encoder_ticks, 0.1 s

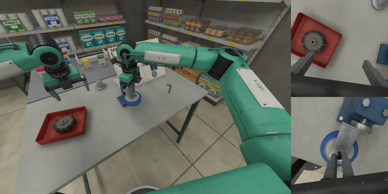R joints 97 22 -87 95 -83 94 -163, 575 -33 1007, 0 1 -100, 83 -56 -1, 11. L joints 106 48 -92 113 89 -95 87, 567 227 1050, 23 10 -97, 39 -92 0, 110. Torso joints 579. Base. Camera 137 -16 1375, 71 -15 -69, -20 -98 0
3150,2300,1055,3128,1103,3121,196,11,3253,2591,1004,3331,3059,972,3041,110,579,0,0,2048

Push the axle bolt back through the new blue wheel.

3145,2301,1052,3130,1098,3116,197,0,3253,2591,1004,3331,3059,972,3041,110,579,0,0,2048
